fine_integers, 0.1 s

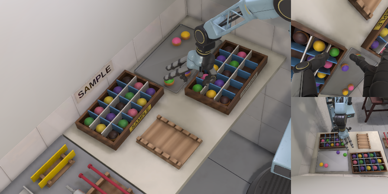R 598 -25 110, 19 8 -98, 92 33 21, 63, tips 0 -45 176, 30 125 157, 0 42 178, -30 123 159. Base. Camera 39 1065 1508, 39 -51 -77, -87 -48 -13
59764,-2540,11015,17325,24675,2667,6348,0,-4463,17581,3034,12456,15708,0,4215,17800,-3034,12274,15881,0,0,0

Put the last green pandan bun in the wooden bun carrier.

64180,-3076,10996,19154,23397,2051,6375,0,-4446,17543,3034,12493,15731,0,4199,17804,-3034,12523,15638,-4,0,1
